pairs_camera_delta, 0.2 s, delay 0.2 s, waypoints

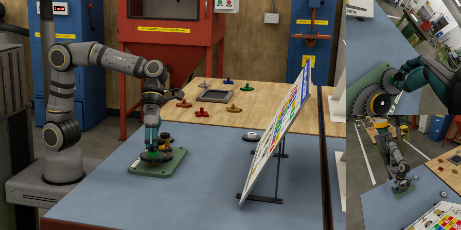R -56 86 1377, 0 95 30, -18 30 -94, 22, tips 14 22 104, 21 57 105, 5 57 105. Base. Camera 558, 1 -96 -29

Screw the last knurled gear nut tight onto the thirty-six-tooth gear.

position x=-1 y=+0 z=-1 rotation rx=-0.8 ry=+38.0 rz=+12.5 grip=-13 thumb thumb_x=+0 thumb_y=+2 thumb_z=+0 index index_x=+0 index_y=+1 index_z=+0 middle middle_x=+0 middle_y=+1 middle_z=+0 | base forward=+0 left=+0 turn_left=+0.0
